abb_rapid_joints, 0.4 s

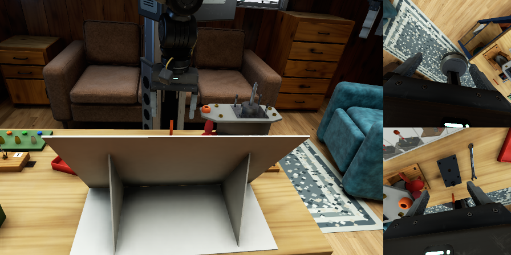R joints 103 45 -124 122 -64 -5 18, 424 -317 159, -1 0 -100, -57 -82 0, 88. L joints 123 22 -129 78 -72 35 141, 608 279 369, 0 0 -100, 0 -100 0, 110. Torso joints 813. Base. Camera 899 -651 484, -64 55 -54, 60 79 8
T_ROB_R: MoveAbsJ [102.9,45.4,-124.4,122.4,-63.9,-5.0,18.1], vmax, fine, tool0;
T_ROB_R: g_MoveTo 88.3;
T_ROB_L: MoveAbsJ [123.0,22.2,-129.4,78.0,-71.5,34.9,140.9], vmax, fine, tool0;
T_ROB_L: g_MoveTo 110.0;
Set_torso [813.3];
Set_base [0.0,0.0,0.0];

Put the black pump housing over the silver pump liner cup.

T_ROB_R: MoveAbsJ [89.0,46.6,-122.9,115.3,-59.1,-14.3,5.4], vmax, fine, tool0;
T_ROB_L: MoveAbsJ [122.8,22.3,-129.3,78.0,-71.5,34.6,140.9], vmax, fine, tool0;
Set_torso [815.4];
Set_base [0.2,0.0,0.0];
